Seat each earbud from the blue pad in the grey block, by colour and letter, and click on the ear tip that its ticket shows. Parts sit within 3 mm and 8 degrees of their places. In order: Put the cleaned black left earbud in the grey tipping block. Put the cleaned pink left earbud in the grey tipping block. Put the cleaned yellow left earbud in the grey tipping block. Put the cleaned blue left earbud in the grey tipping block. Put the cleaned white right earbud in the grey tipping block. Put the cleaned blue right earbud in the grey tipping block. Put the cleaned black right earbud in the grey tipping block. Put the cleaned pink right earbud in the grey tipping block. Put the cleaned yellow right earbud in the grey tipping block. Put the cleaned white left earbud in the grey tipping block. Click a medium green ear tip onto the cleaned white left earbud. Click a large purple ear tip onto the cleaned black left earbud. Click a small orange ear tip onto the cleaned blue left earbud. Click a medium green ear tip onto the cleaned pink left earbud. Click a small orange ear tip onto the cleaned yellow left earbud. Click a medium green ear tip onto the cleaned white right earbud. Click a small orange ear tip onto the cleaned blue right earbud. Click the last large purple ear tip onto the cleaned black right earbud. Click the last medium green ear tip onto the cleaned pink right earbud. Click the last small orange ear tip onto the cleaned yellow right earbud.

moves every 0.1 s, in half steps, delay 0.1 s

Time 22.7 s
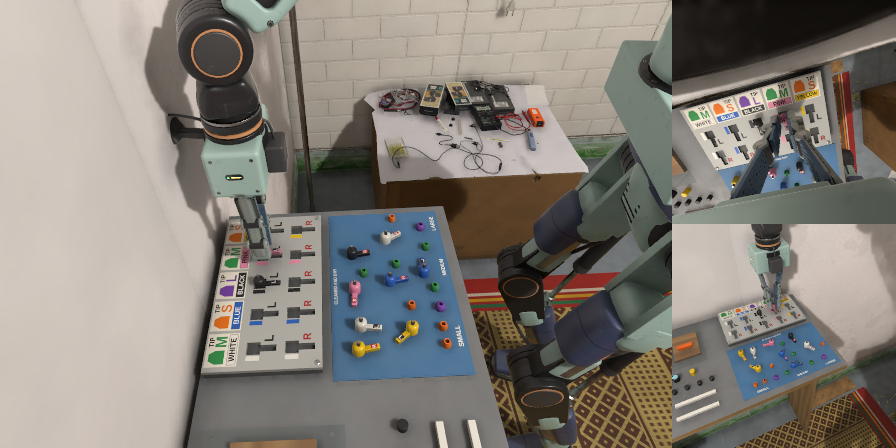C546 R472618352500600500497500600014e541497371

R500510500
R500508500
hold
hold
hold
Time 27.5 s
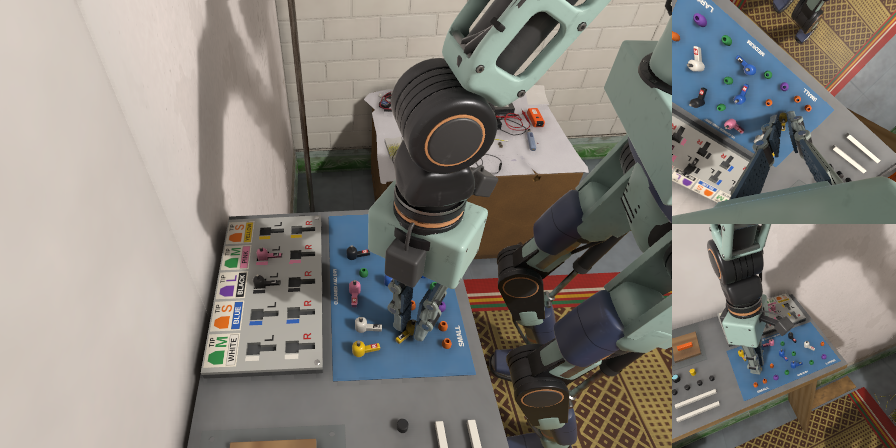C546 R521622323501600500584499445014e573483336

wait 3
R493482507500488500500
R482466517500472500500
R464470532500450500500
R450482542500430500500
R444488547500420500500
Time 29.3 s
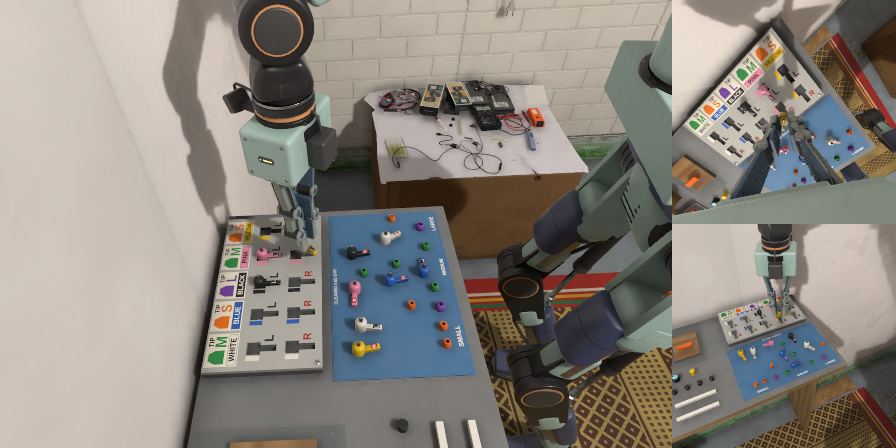C546 R485613353500600500535500594014e550486369

R446504546500420502500
R455510539500436502500
R471516525500456500500
R485516510500476500500
R494512503
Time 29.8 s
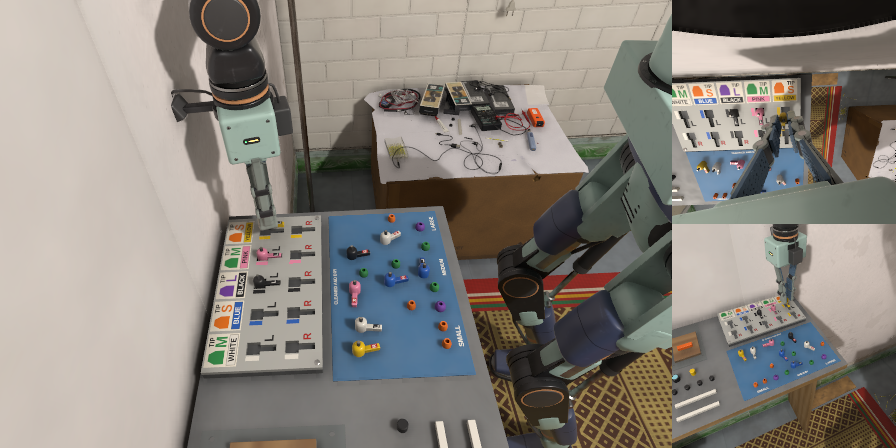C546 R472615364500600500471500596014e542494380

R500506500
R502504500
hold
hold
hold
R500504500
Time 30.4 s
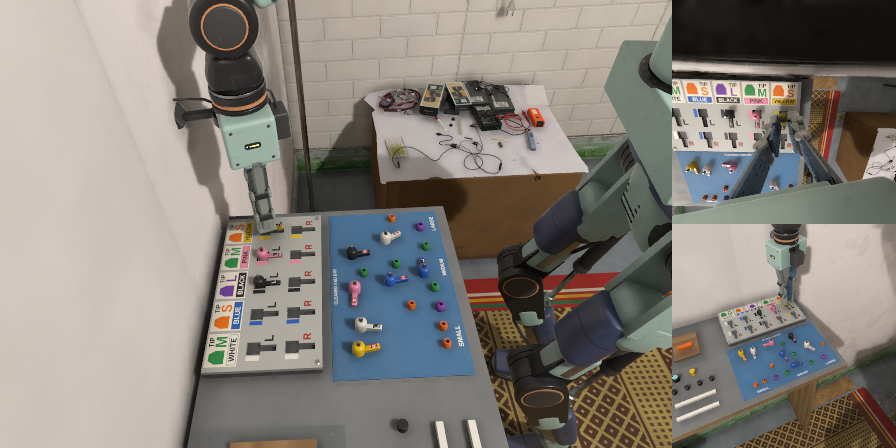C546 R471617364500600500468500595014e541495381

R500508500
R498510500
R498510500
R500510500
R500508500
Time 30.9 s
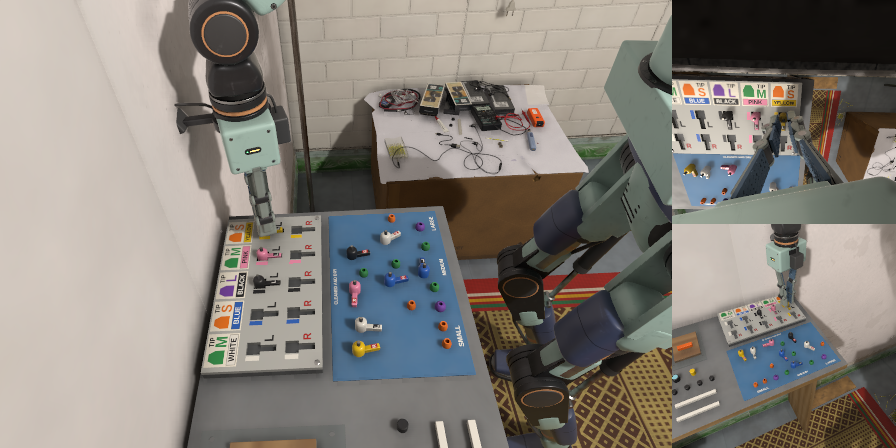C546 R471619364500600500468500595014e540496381

hold
R500506500
hold
hold
R500500500
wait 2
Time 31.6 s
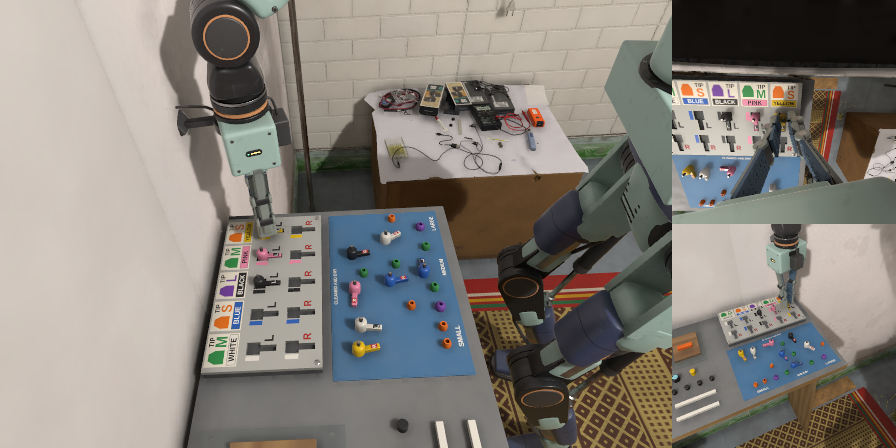C546 R471620364500600500468500595014e540497381

hold
R500500500500500500510
hold
hold
hold
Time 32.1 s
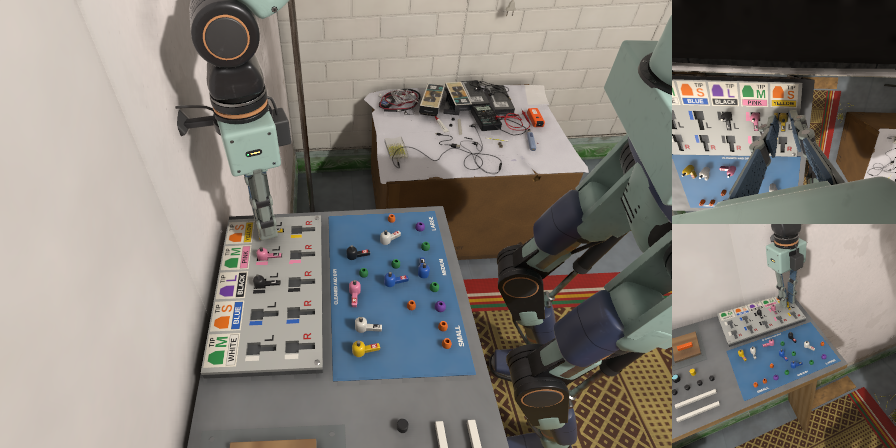C546 R471620364500600500468500595024e540497381

R502494500500498500500
R512476496500492500500
R531462489500482500500
R562468479500464500500
R586480469500448498500
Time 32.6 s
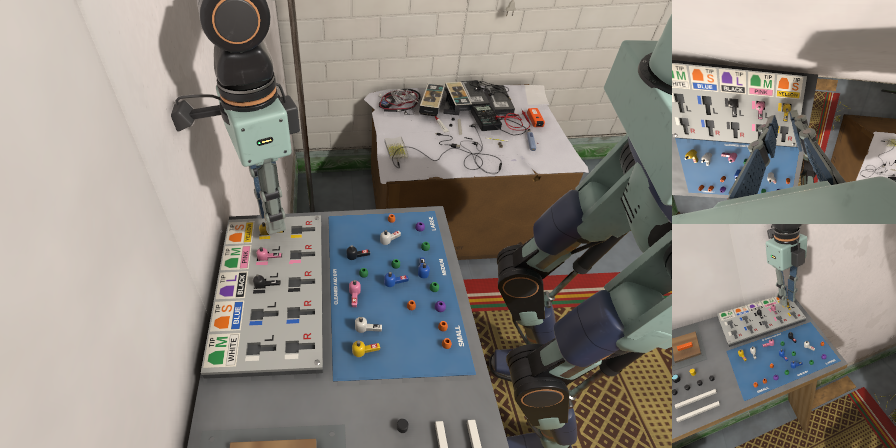C546 R476614362499600500458500591024e543492381

R602488463500438498500
R611492461500432498500
R613496461502432498500
R613500459502430498500
R611502459500432498500
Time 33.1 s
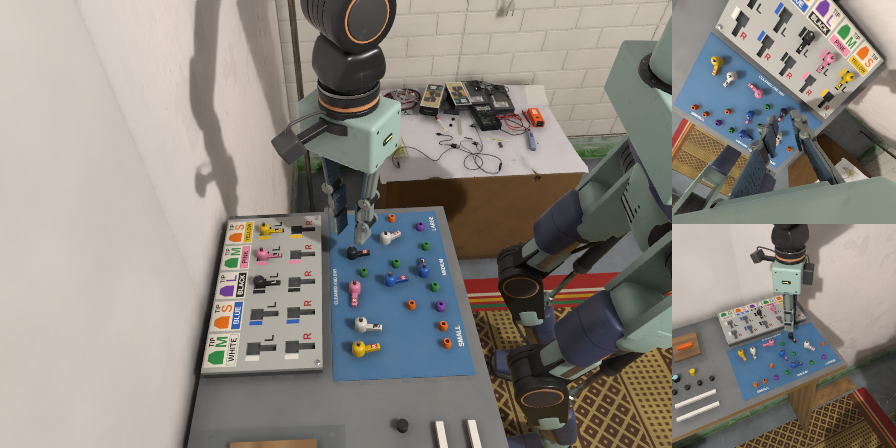C546 R505612352499600500414499550024e556477381

R604508464500438498500
R579518472500454498500
R550524480500470498500
R521520493500486498500
R504512499500496498500
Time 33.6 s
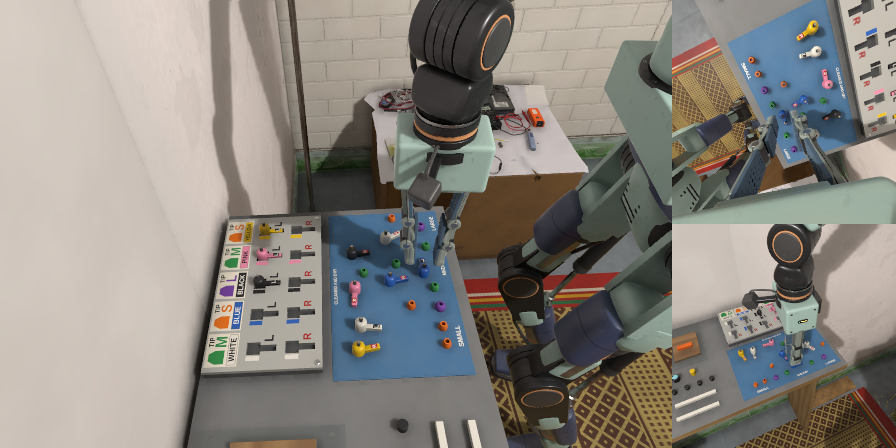C546 R526616345499600500400499508024e563472378

R498508500
hold
hold
hold
R500516502
R501528504500498500500
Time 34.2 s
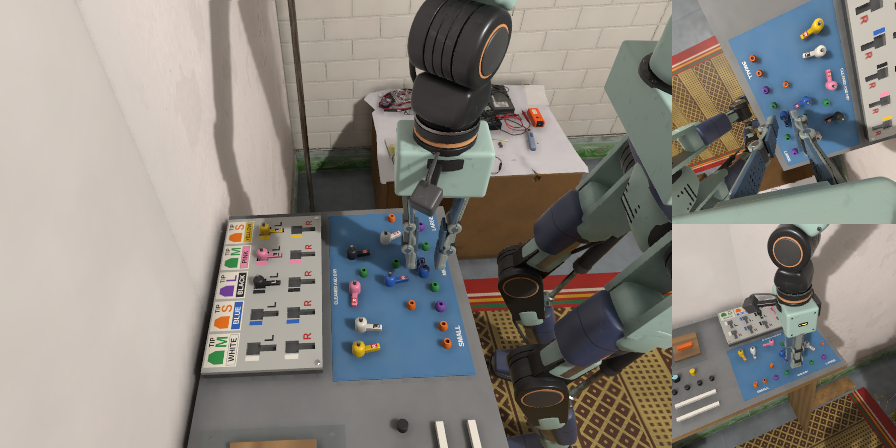C546 R526617345500600500400500507024e561473378

R501524504
R498510502
R500504500
hold
hold
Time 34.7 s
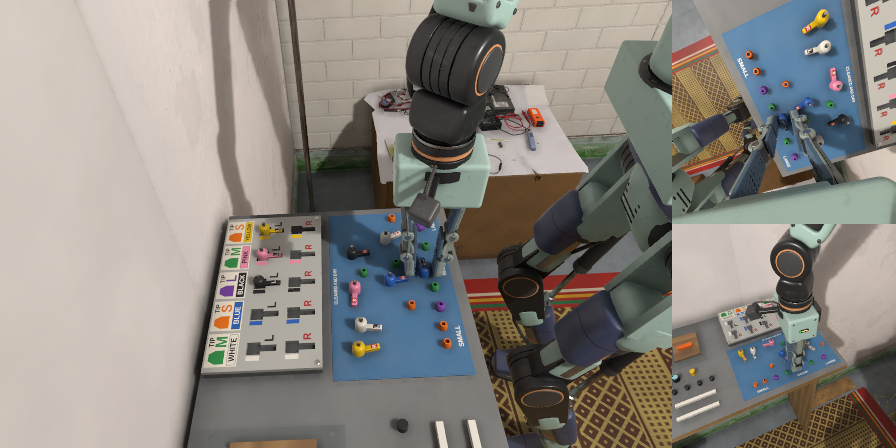C546 R526622345500600500400500506024e558476377

R500498500500500500486
hold
R500500500
hold
hold
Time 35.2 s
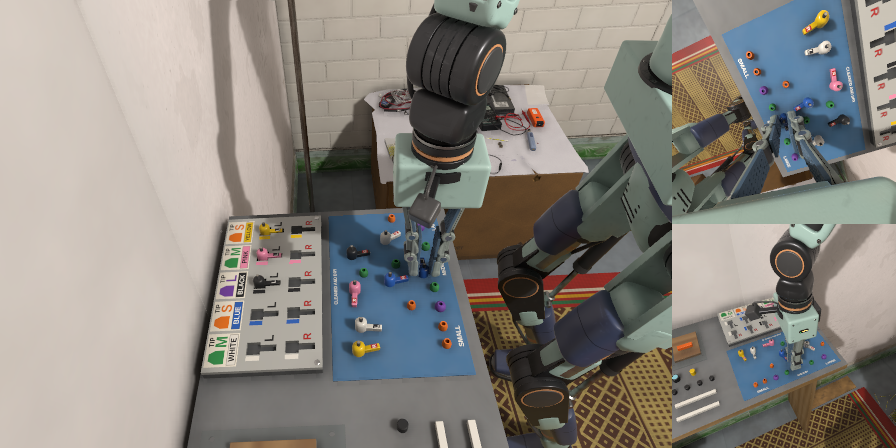C546 R526622345500600500400500506014e559476377

hold
R500500500500500500496
R500500500500500500505
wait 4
R485476496500512500500
R464454489500528500500
R436458479500550500500
R411476473500568500500
R398486469500576500500
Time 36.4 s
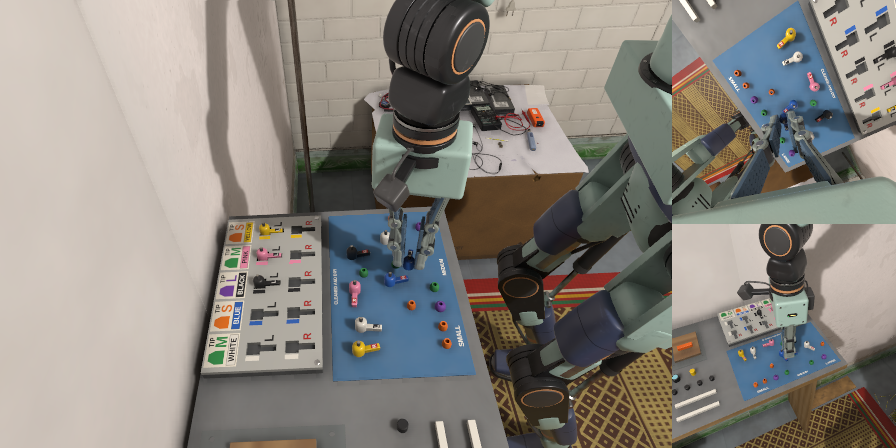C546 R519614343500600500404500528014e560474377

R396488467500580502500
R396492467500580502500
R396496467501580504500
R396500467501580504500
R400504468501576504500
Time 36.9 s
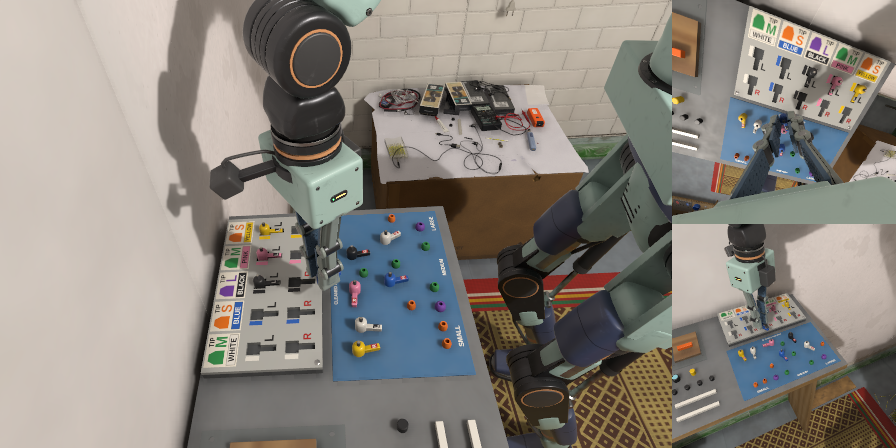C546 R491612334501600501449500586014e550486367

R419514474498562502500
R445524482498542502500
R471520492501522504500
R491512497
R500506500
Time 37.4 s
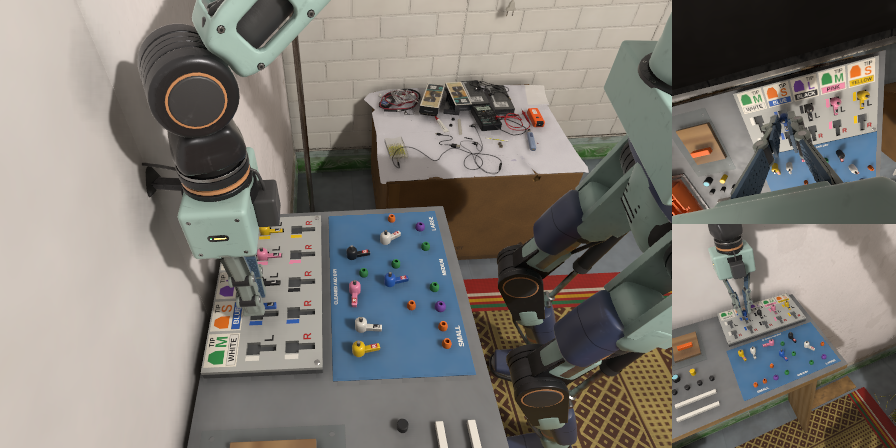C546 R472616328501600501496499600014e542502359

R500504500498500500500
hold
hold
hold
R500504500
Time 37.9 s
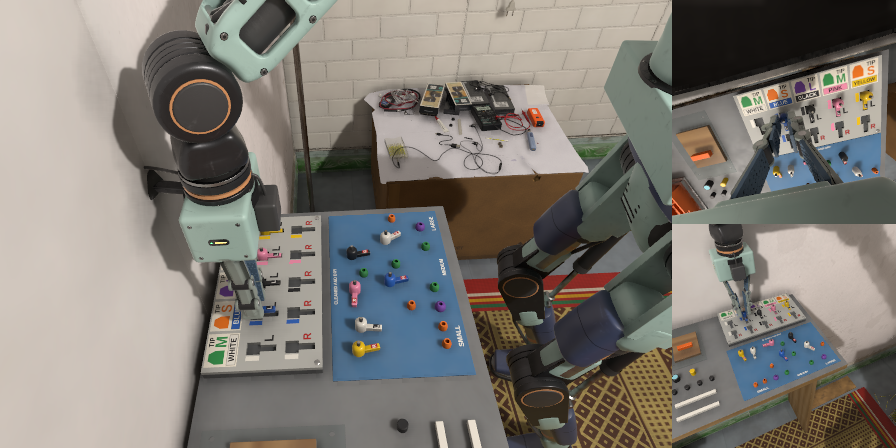C546 R472617328500600500497500600014e542502359

R500508502
R500512502
R500512500
R500510500
R500506500
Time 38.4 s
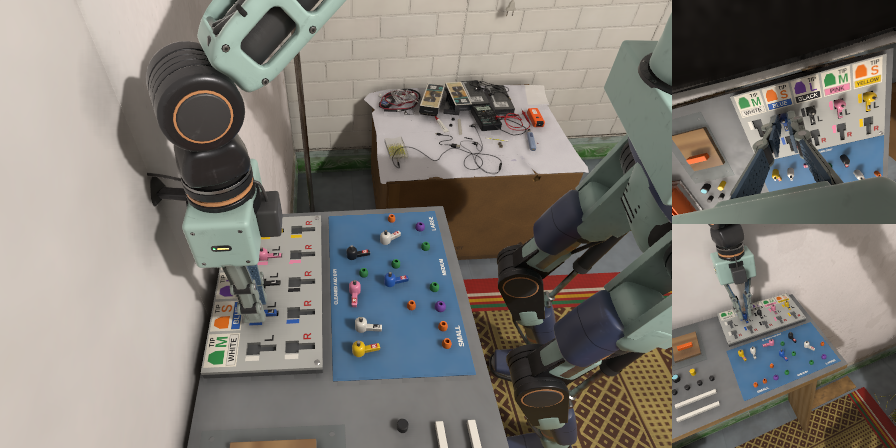C546 R472619328500600500496500600014e541503359

R500504500
hold
hold
R500502500500500500510
hold
hold
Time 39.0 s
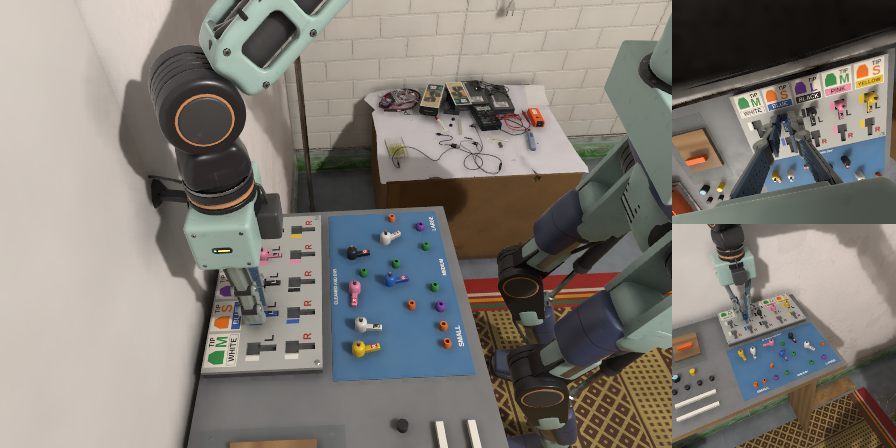C546 R472620328500600500496500600016e541503359

hold
R500490500
R502474502500498500500
R518468513500494500500
R543476532500486500500
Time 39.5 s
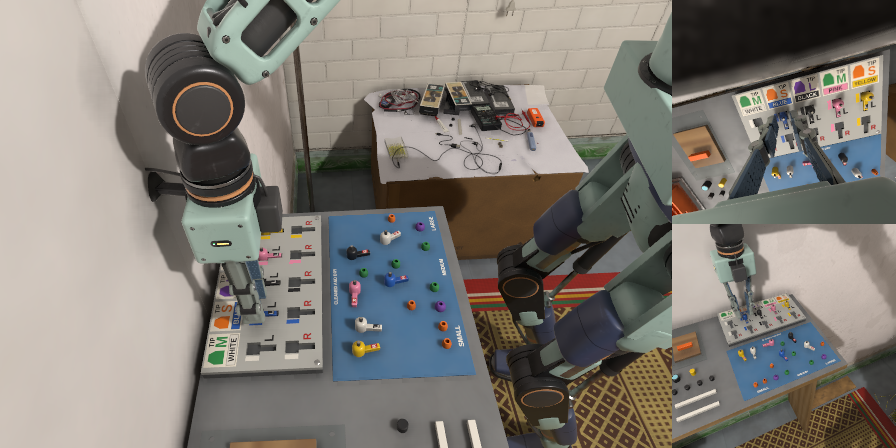C546 R473616328500600500495500600024e542502359

R564484549500478500500
R582490563500472500500
R593494569500470498500
R594496571502470498500
R594498571502468498500
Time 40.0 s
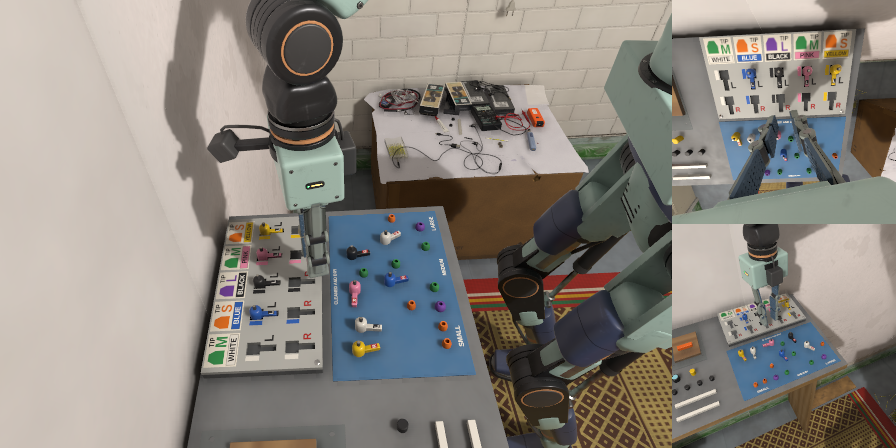C546 R493613344499600500472500596024e551484369

R596500571502468498500
R582506563502474498500
R561516545500480498500
R536520527500488498500
R516516512
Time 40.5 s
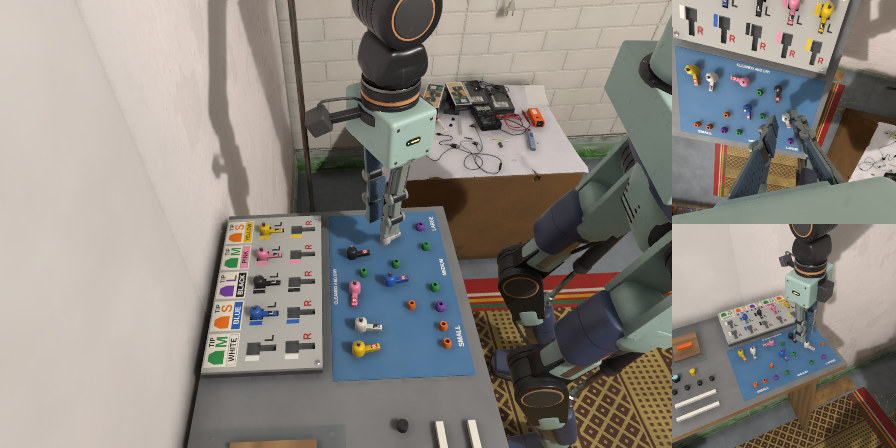C546 R514615360499600500449500586024e562473379

R502510502502500498500
R498506498
hold
hold
hold
R500518500500498500500
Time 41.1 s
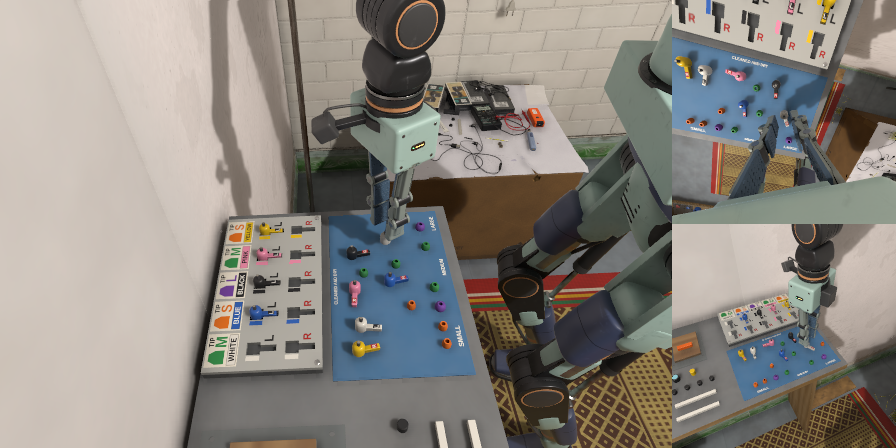C546 R515617361500600500449500586024e561474379

R498532500
R498526500500498500500
R500512500
hold
hold
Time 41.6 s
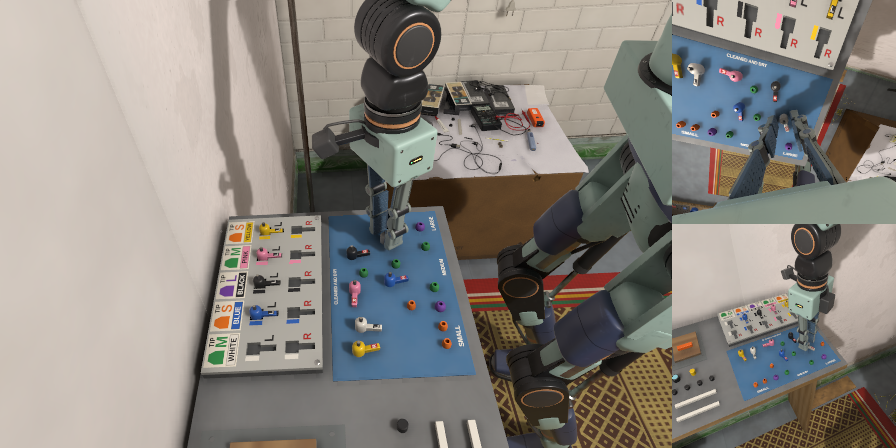C546 R515622361500600500447500585024e557477378

R500500500500500500486
hold
hold
hold
hold
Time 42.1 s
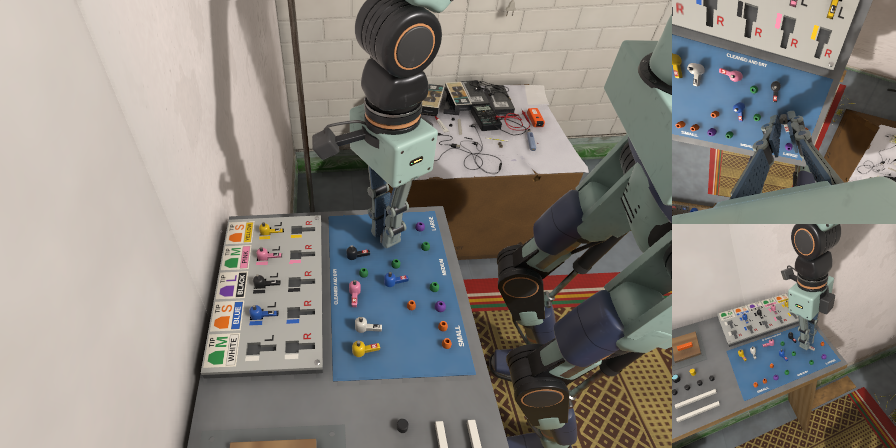C546 R514622360500600500447500585014e557477378

hold
R500500500500500500496
R500500500500500500505
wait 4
R489476483500506500500
R474456463500512500500
R454462434500522500500
R436480410500530500500
R426488398500534500500
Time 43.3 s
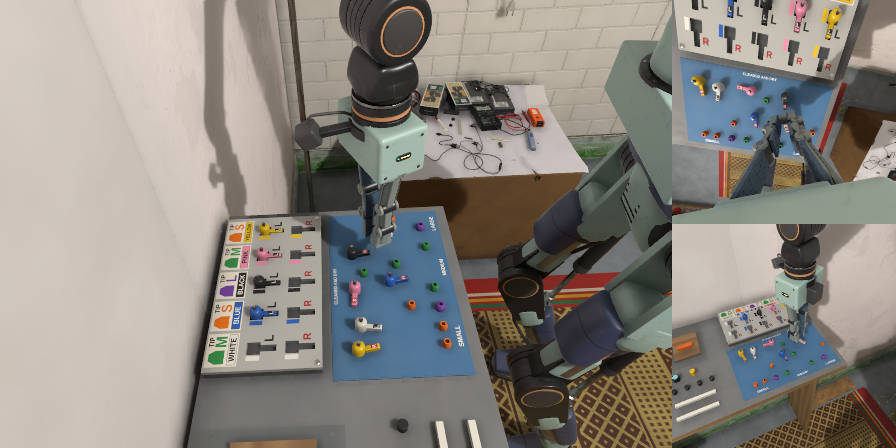C546 R509615352500600500456500590014e559476375

R425490394500536500500
R426496396500536502500
R426500398498534502500
R441508416498528502500
R459516443499518504500
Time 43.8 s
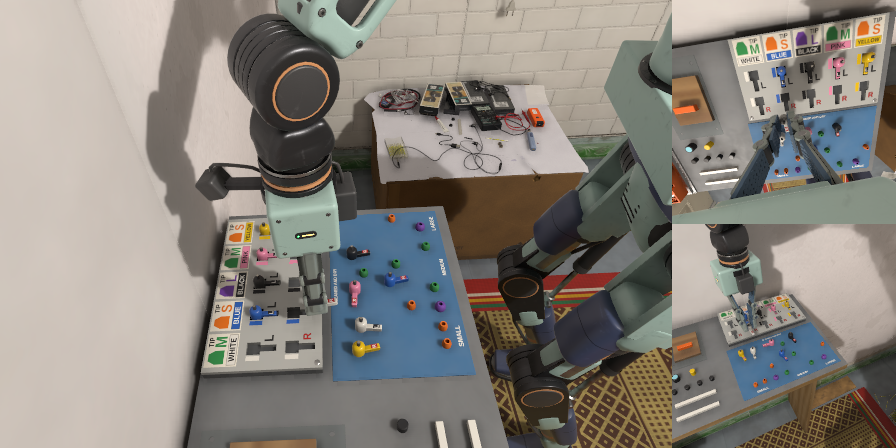C546 R489613324501600501488499599014e550490357

R480518475499508504500
R493512493
R498506500
hold
hold
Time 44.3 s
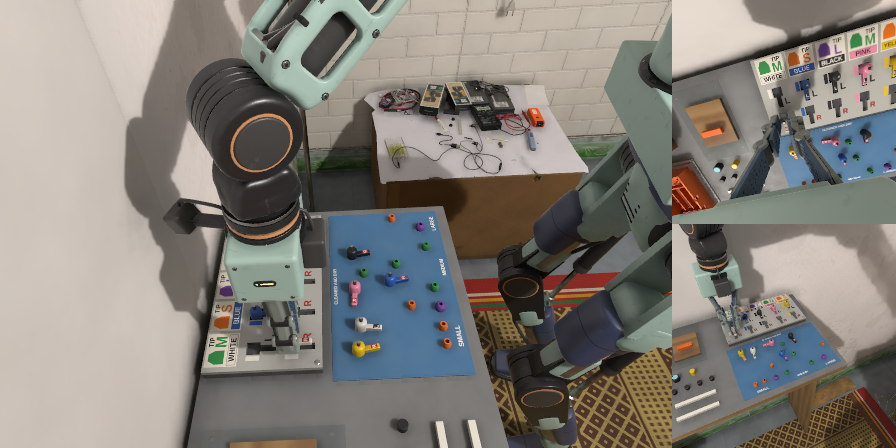C546 R484617316500600500497500600014e548497352

hold
R500506502
R502510502
R502512500
R500510500
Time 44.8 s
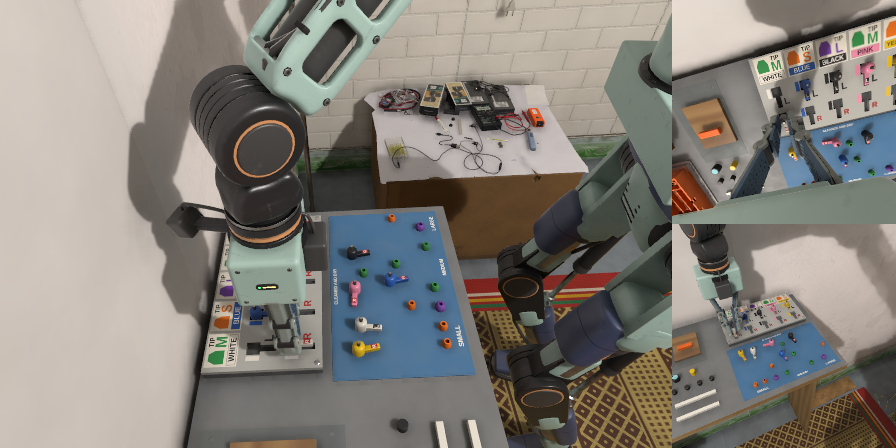C546 R484618316500600500496500600014e547498352

R500510500
R500508500
R500504500
hold
hold
R500502500500500500510
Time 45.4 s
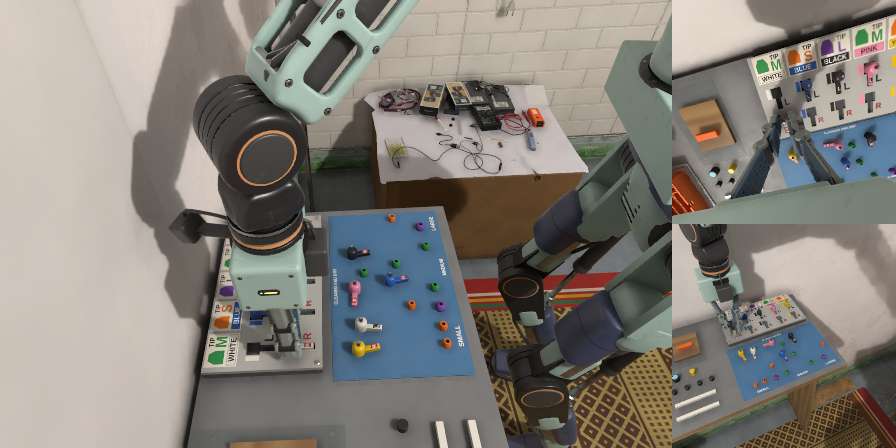C546 R484620316500600500496500600014e547499352

hold
R500502500
hold
R507486507
R523460517500496500500
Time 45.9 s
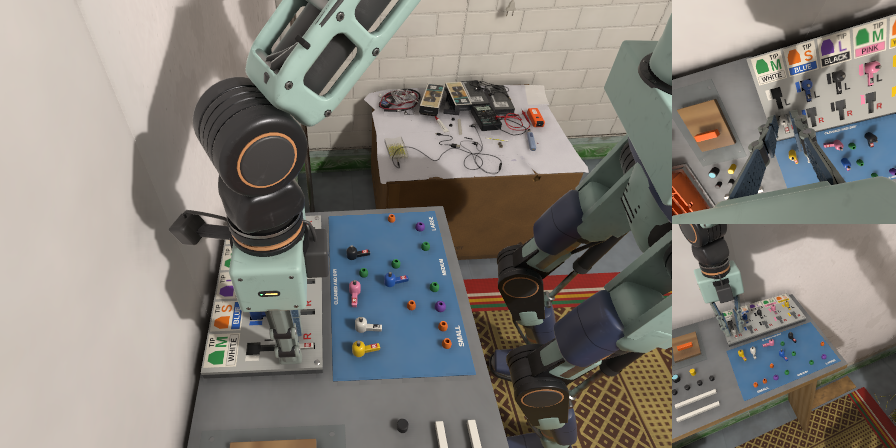C546 R484621316500600500496500600024e547499352

R548452537500492500500
R576466561500486498500
R592484575500482498500
R601494580500482498500
R589506568502486498500
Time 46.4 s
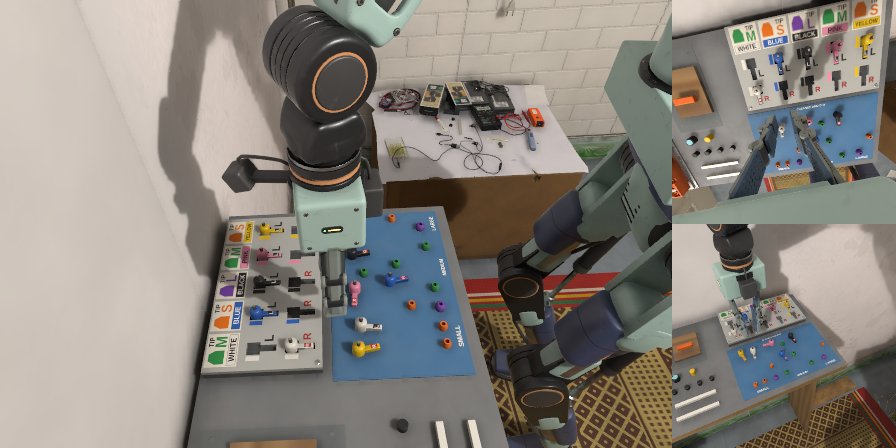C546 R500612329499600500486500599024e557482360

R564522551502488498500
R539526531
R516520514
R505512503
hold
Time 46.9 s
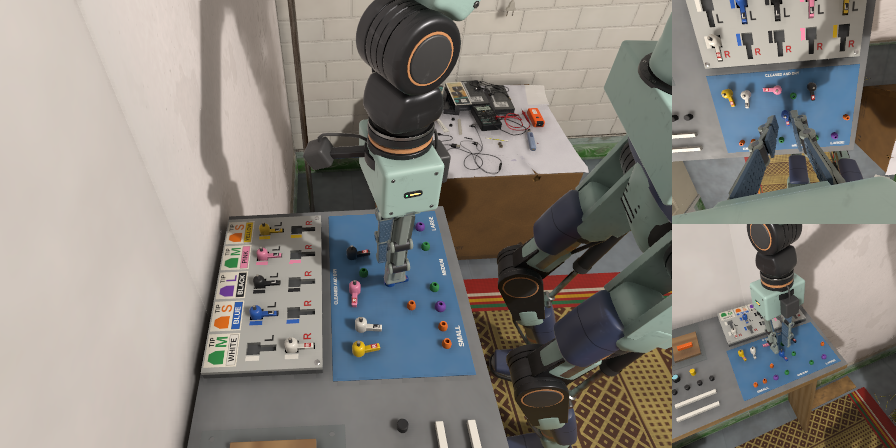C546 R515616341500600500478500597024e562476366

R498502498
R498500500500498500500
R500500500
hold
hold
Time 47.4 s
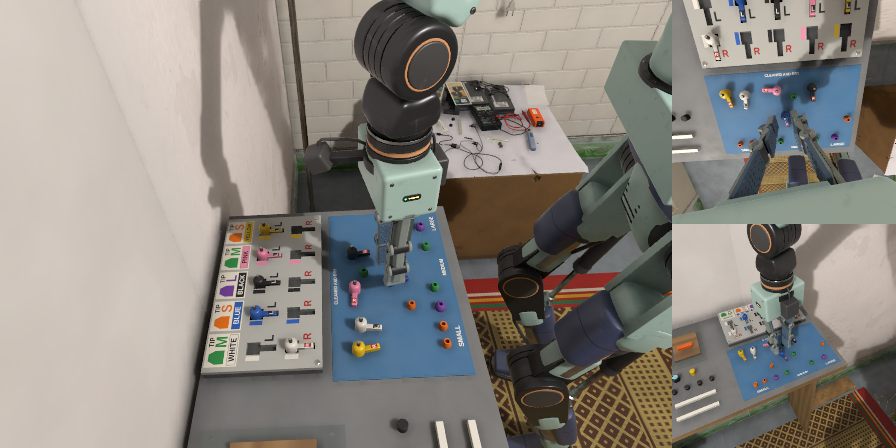C546 R515617341500600500477500597024e561476366

R498518502
R496532503500498500500
R498526502
R500512500
hold
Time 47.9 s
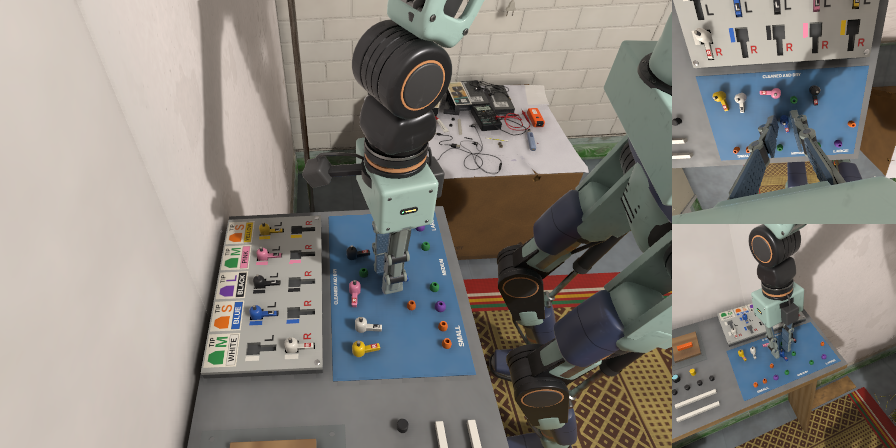C546 R514622341500600500476500597024e558479365

hold
R500500500500500500486
hold
hold
hold
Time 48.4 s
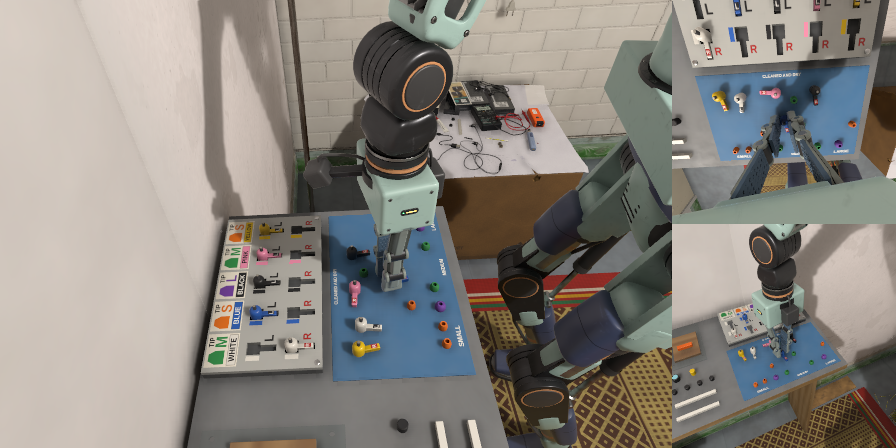C546 R514622341500600500476500597014e558479365

hold
R500500500500500500496
R500500500500500500505
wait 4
R485476494500502500500
R466452487500506500500
R435458473500512500500
R410476463500516500500
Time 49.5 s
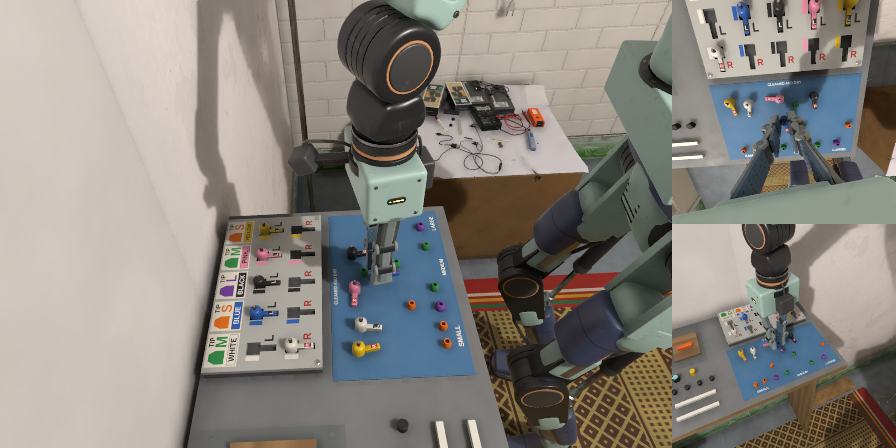C546 R509615339500600500479500598014e559478365

R399490459500518500500
R403496460500518502500
R422508467500516502500
R446518478500510502500
R472518490
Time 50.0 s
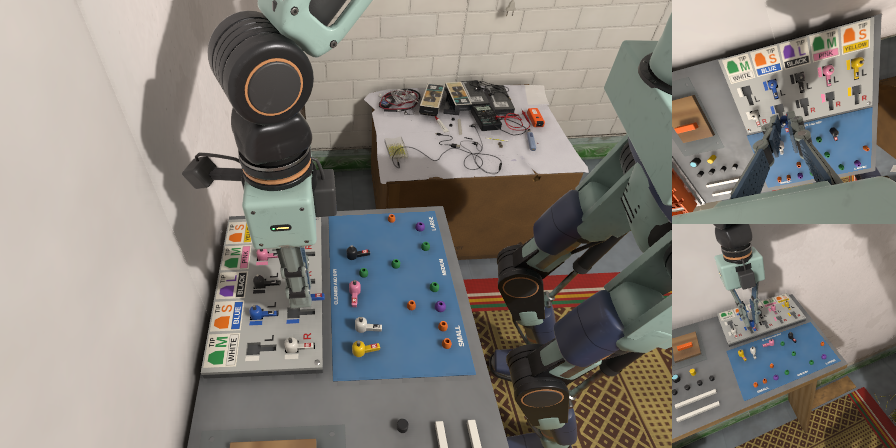C546 R485615329501600501495499600014e549490359

R491512497498502502500
R500506500
hold
hold
hold
R500504500
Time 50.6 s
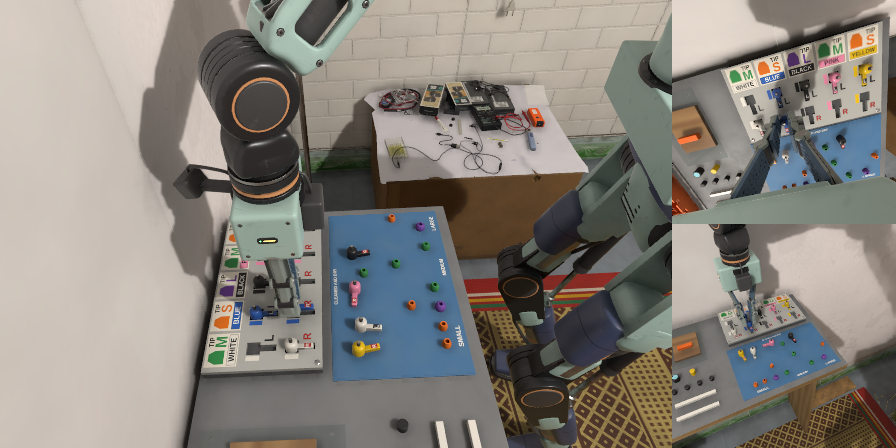C546 R483617328500600500497500600014e547494358

R500510500
R500512500
R500510500
R500508500
R500508500
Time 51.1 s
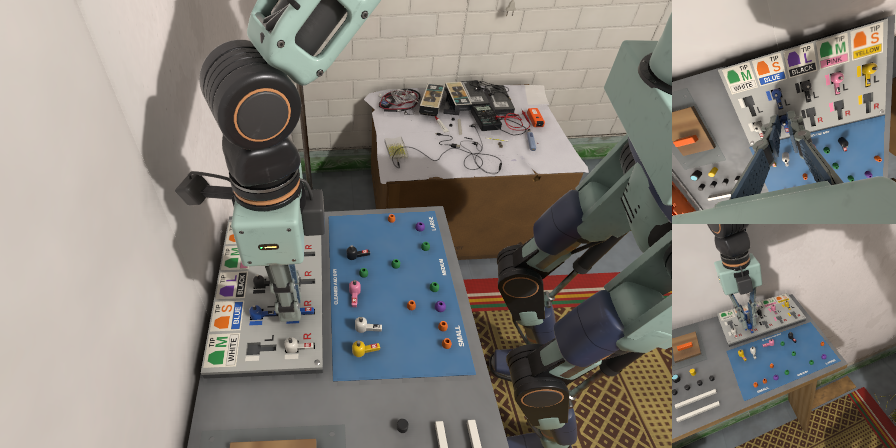C546 R483619328500600500497500600014e546495358

R500506500
hold
hold
R500502500500500500510
hold
hold
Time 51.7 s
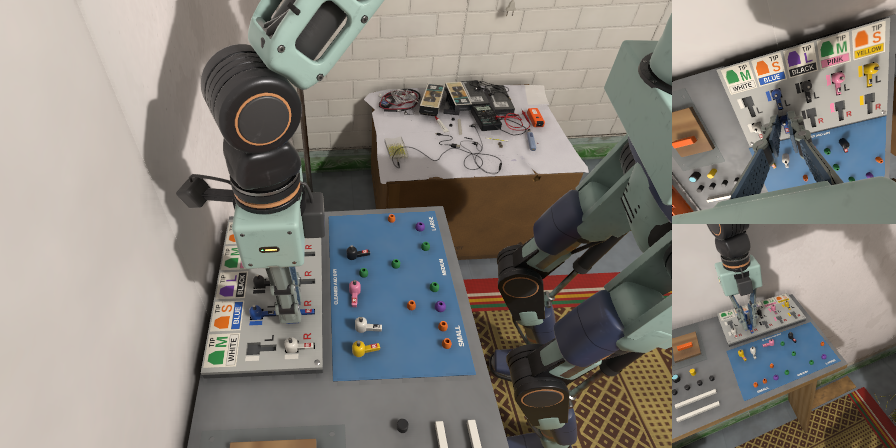C546 R483620328500600500497500600017e546496358

hold
R500490500
R502472502
R515466520500496500500
R537476547500490500500
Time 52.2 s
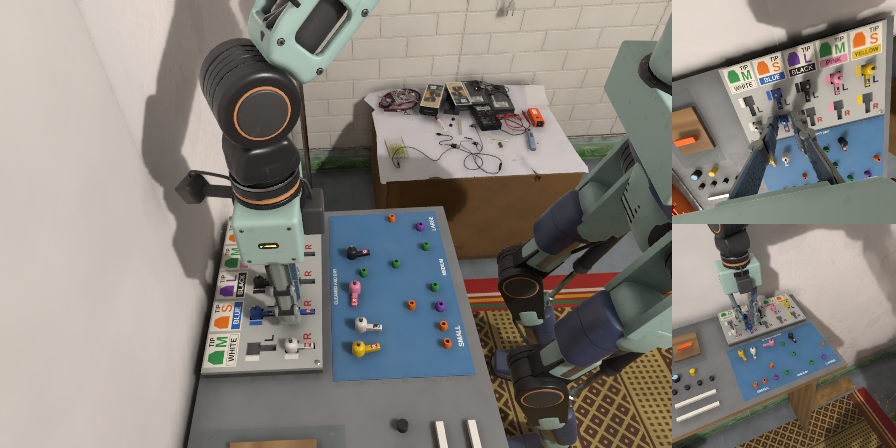C546 R483618329500600500496500600024e547494358

R558488574500486500500
R572494592500484500500
R572500588500484498500
R557508568500486498500
R533514542
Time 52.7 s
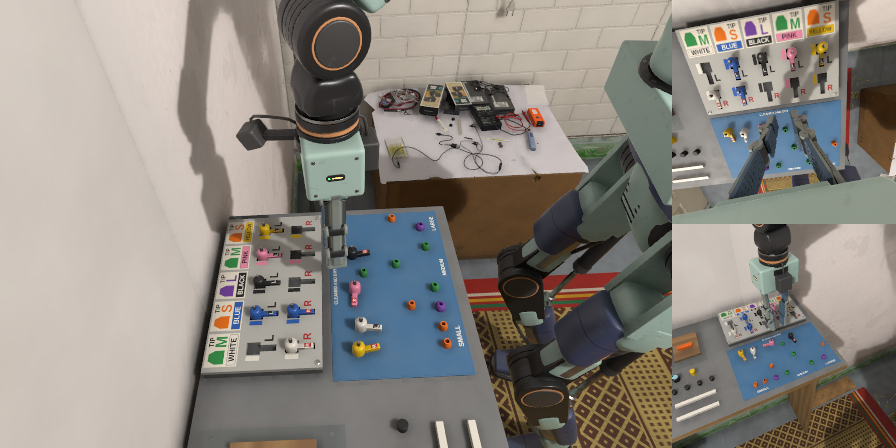C546 R499614348499600500484500599024e555480370

R513514516502498498500
R503510504
hold
R500502500
hold
